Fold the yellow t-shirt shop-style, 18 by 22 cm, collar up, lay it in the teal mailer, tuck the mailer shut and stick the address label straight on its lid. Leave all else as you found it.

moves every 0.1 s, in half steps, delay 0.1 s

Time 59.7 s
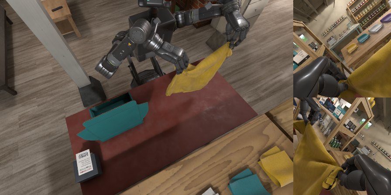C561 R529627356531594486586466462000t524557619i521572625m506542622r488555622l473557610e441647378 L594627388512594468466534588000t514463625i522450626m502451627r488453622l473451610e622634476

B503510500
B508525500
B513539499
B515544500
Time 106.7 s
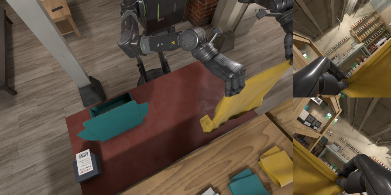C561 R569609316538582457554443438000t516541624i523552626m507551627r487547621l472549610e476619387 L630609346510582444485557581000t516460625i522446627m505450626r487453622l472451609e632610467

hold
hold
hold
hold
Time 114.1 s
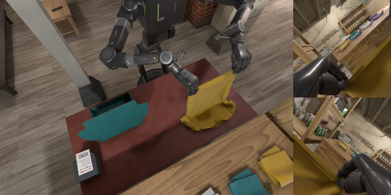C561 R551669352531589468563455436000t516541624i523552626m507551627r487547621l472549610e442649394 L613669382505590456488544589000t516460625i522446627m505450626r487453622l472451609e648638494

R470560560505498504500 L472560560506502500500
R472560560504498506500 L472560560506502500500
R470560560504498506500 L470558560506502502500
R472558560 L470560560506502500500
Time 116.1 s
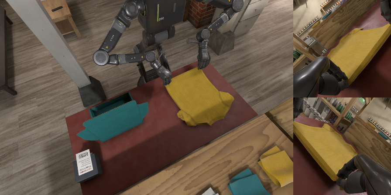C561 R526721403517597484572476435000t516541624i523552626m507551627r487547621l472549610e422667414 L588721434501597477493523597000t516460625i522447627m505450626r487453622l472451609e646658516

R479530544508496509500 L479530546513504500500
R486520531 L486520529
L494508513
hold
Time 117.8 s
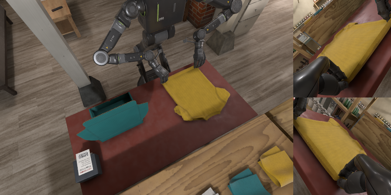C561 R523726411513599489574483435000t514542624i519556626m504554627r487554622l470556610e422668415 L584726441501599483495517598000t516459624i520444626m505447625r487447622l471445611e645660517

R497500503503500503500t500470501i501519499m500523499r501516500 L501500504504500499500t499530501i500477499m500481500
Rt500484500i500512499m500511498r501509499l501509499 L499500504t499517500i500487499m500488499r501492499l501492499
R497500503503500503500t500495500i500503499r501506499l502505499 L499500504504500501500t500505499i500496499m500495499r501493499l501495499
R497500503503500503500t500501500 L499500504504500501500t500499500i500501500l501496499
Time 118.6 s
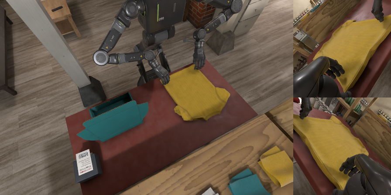C561 R521726412509599492575488435047t515516624i521578626m504578625r487578622l473580609e422668415 L584726443500599488495512599047t515484625i521423625m504422625r488422621l472420609e646659517

hold
hold
R500500500
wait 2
R499474502 L501472503
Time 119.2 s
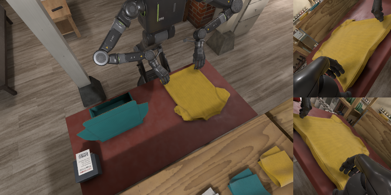C561 R521726412508599493575490435047t515516624i521578626m504578625r487578622l472581609e422668415 L584726443500599490495510599047t515484625i521422625m504422625r488422621l472419609e646659516

R497448501 L503442503
R496430501 L505422504e515460505
R494430498 L505424504e514458502
R495436496 L504446501
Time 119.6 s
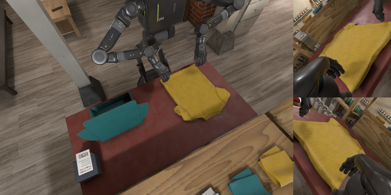C561 R520716413508599493575489435047t515516624i521578626m504578625r487578622l472581609e421664413 L584714444500599490495510599047t515484625i521422625m504422625r488422621l472419609e648653517

R497458495 L503472499
hold
hold
hold
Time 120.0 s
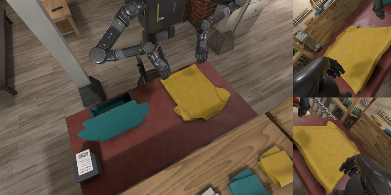C561 R520711412508599493575490435047t515516624i521578626m504578625r487578622l472581609e420661412 L585711444500599490495510599047t515484625i521422625m504422625r488422621l472419609e648651518

B501499500
B507494500
B519485500
B531475499
R498504487 B539468499
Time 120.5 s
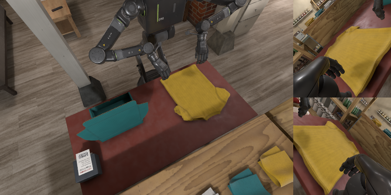C561 R519710408508599493575489435047t515516624i521578626m504578625r487578622l472581609e418661403 L584711440500599489495511599047t515484625i521422625m504422625r488422621l472419609e647651509

R496504486502502501500 B540467499
B534472499
B522482499
R504494514
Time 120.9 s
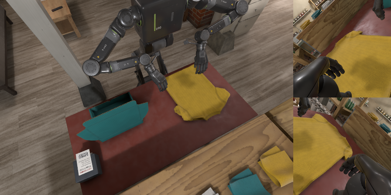C561 R514711387508600494574490434047t515516624i521578626m504578625r487578622l472581609e415661388 L579711419500600490496510599047t515484625i521422625m504422625r488422621l472419609e643651493

hold
hold
hold
hold
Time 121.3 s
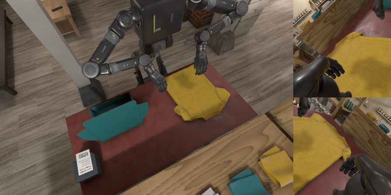C561 R514710388508599493574490434047t515516624i521578626m504578625r487578622l472581609e415662386 L579711419500599489495511599047t515484625i521422625m504422625r488422621l472419609e643651491

hold
hold
hold
hold
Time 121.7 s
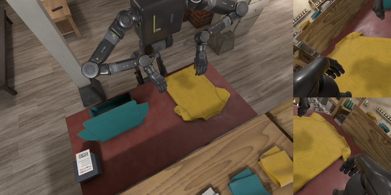C561 R513711386508599493574490434047t515516624i521578626m504578625r487578622l472581609e414661386 L578711417500599490496510599047t515484625i521422625m504422625r488422621l472419609e643651491

R504496506500490500500 L516492495500506500500
R510494508499480502500 L532486487502510501500
R515492511501474503500 L544480481503514499500
R519492513501472503500 L544480481503516499500
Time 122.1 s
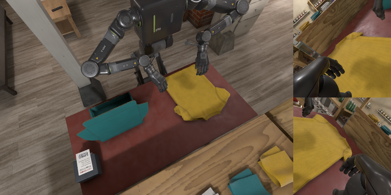C561 R515710387507600494579490440047t515516624i521578626m504578625r487578622l472581609e415660385 L582709416500600490500510600047t515484625i521422625m504422625r488422621l472419609e644647494

R522494516502472501500 L547478480502516501500
R525492519502470501500 L547478480502516501500
R528492524501470503500 L549478478502516501500
R532492525501468503500 L550480476503518499500
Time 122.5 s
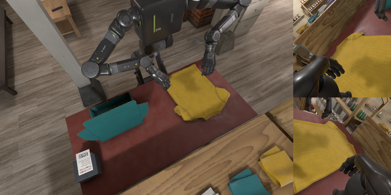C561 R519709390507600496590492456047t515516624i521578626m504578625r487578622l472581609e417659382 L591705413499600492511508599047t515484625i521422625m504422625r488422621l472419609e645640499

R537492527501466503500 L553480473503518499500
R543492531501464503500 L554480471503518499500
R546492534501464503500 L556480472502520501500
R549492537501464503500e557502466 L557482472502520501500
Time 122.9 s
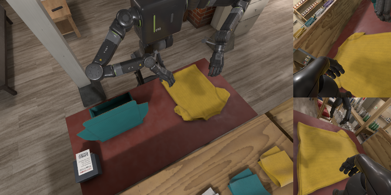C561 R525708395506600498597494475047t515516624i521578626m504578625r487578622l472581609e423660379 L599702408499600494521506598047t515484625i521422625m504422625r488422621l472419609e645636500

R551492538501468503500e567504469 L558482471503520499500
R556492541499472502500e577510470 L557484468503522499500
R561494545499478502500e586518476 L555486467503524499500
R566494549501480503500 L555486467503524499500
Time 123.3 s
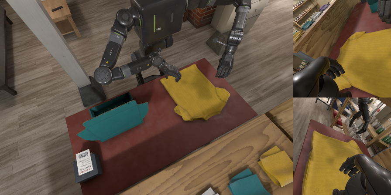C561 R536707404504600499600496498047t515516624i521578626m504578625r487578622l472581609e440662372 L612699402498600496536505593047t515484625i521422625m504422625r488422621l472419609e646633497

R573492553501482503500 L553486467503522499500
R575494554499482502500 L550486468503522499500
R578494557500482500500 L548488469501522498500
R580494558500482500500 L548490469501522498500
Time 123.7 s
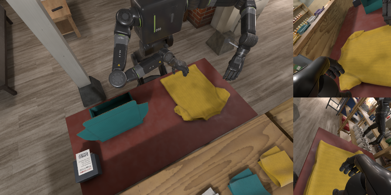C561 R551706414502600500599498510047t515516624i521578626m504578625r487578622l472581609e461666370 L622697396498600498549503587047t515484625i521422625m504422625r488422621l472419609e646634491

R580494558499484502500 L545492471501520498500e499498458
R578494557499484502500 L542492469503518497500e497498457
R578494557499484502500 L539490471501518496500
R577494559500484500500 L538492473503518499500
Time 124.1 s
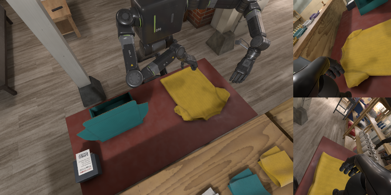C561 R566705425501600500598500521047t515516624i521578626m504578625r487578622l472581609e482667373 L632695390499600499560501580047t515484625i521422625m504422625r488422621l472419609e645634483

R577496559500486500500e598492530 L536494474501518498500
R572496555500488500500 L533494475501516498500
R548494535500492500500 L522494484501510498500
R518496516
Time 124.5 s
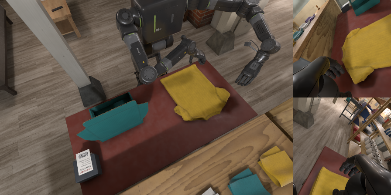C561 R581705435499600500595501530047t515516624i521578626m504578625r487578622l472581609e498666378 L639695385499600500569501572047t515484625i521422625m504422625r488422621l472419609e644636475

L498496499
hold
hold
hold
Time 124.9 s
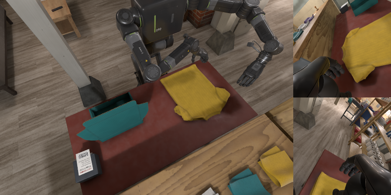C561 R582704436500600500595500531047t515516624i521578626m504578625r487578622l472581609e499666379 L639695385500600500569500572047t515484625i521422625m504422625r488422621l472419609e644635474

hold
L495496503
L495496503
hold
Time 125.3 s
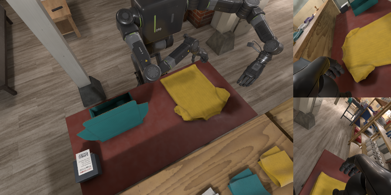C561 R582705436500600500595500531047t515516624i521578626m504578625r487578622l472581609e499666379 L639695385500600500569500572047t515484625i521422625m504422625r488422621l472419609e644635475

hold
R506506506500498500500 L492510499500504500500
R513514513 L484524497500506500500
R517520520500496500500 L480534496500510500500
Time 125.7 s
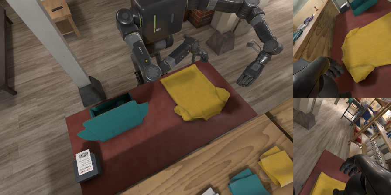C561 R583706437500600500595500532047t515516624i521578626m504578625r487578622l472581609e500666380 L638697384500600500571500571047t515484625i521422625m504422625r488422621l472419609e644636474

R517522520501496498500 L480536496500510500500
R517524520501494498500 L480538496500510500500
R515528518 L480542496500510500500e493516483
R513530517500496500500 L482544496500512500500e492516480
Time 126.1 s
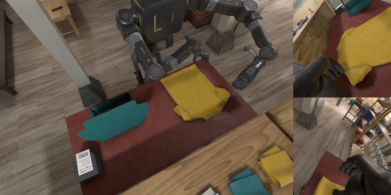C561 R587710440500600500594500534047t515516624i521578626m504578625r487578622l472581609e502668382 L635703384499600500575500566047t515484625i521422625m504422625r488422621l472419609e643639471

R510532514498496499500 L482546496500512500500
R507532511498494499500 L486548498501512498500
R502534507e498526520 L490548499499510497500
R501534503e490540524 L494548500
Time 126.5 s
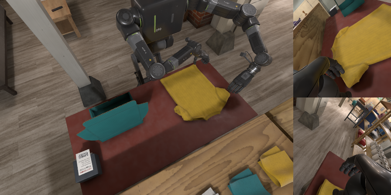C561 R589718443500600499593501538047t515516624i521578626m504578625r487578622l472581609e504672386 L633714383500600500580500560047t515484625i521422625m504422625r488422621l472419609e641644467

R499534502e488538523 L494546500500502500500
R499534502 L494542500
R497532501 L496538499
R497532501 L496538499
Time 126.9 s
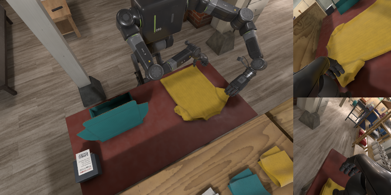C561 R589724443500600499593500538047t515516624i521578626m504578625r487578622l472581609e502677389 L632723383500600500581500559047t515484625i521422625m504422625r488422621l472419609e639649464

R497528501 L496534501
R497518501 L496522501
hold
hold
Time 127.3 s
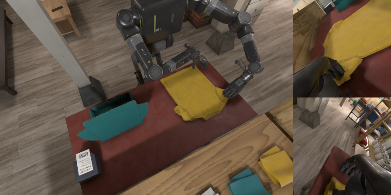C561 R589728443500600500593500537047t515516624i521578626m504578625r487578622l472581609e501679391 L632728382500600500581500559047t515484625i521422625m504422625r488422621l472419609e637652463

hold
hold
hold
Li500500501
hold
R496498501 Lm500500501
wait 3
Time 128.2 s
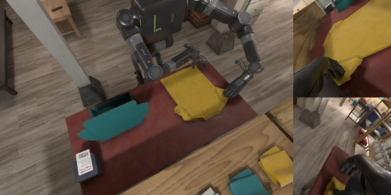C561 R589728443500600499593500537047t515516624i521578626m504578625r487578622l472581609e501679390 L632728382499600500581500559047t515484625i521423626m504422626r488422621l472419609e637652463

Rt500503500i500497500m500497500r500497500l500498500 L496500499t500497500i500504500m500504500r500502500l500504500
R494500498t500505500i500495500m500495500r500495500l500495500 L494502498t500495500i500507500m500506500r500504500l500506500
R492500498i500495500m500495500r500495500 L492502498t500495500r500504500l500506500
R490500497t500505500i500494500m500495500r500495500l500495500e490512505 L494502498t500495500i500507500m500506500r500505500l500506500
R492500499t500504500i500494500m500495500r500495500l500495500e486518510 L494502498t500495500i500508500m500506500r500504500l500506500
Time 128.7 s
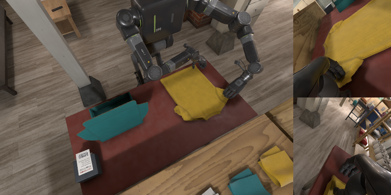C561 R588728443500600499593500537037t515521624i521572626m504573625r487573622l472576609e500680390 L631728382499600500581500559036t515479625i521429626m504428626r488426621l472426609e637652463

R492500499t500504500i500494500m500495500r500495500l500495500e486520510 L494502498t500495500m500506500r500504500l500506500
R492500498t500504500i500494500m500495500r500495500l500495500e490512505 L494502498t500495500i500508500m500506500r500504500l500505500
R490500497t500504500i500494500m500495500r500495500l500495500 L494502498t500495499i500508499m500506499r500504500l501505500
R490500497t500504500i500494500m500495500r500495500l500495500 L494502498t500495499i500508499m500506499r500504500l501505500
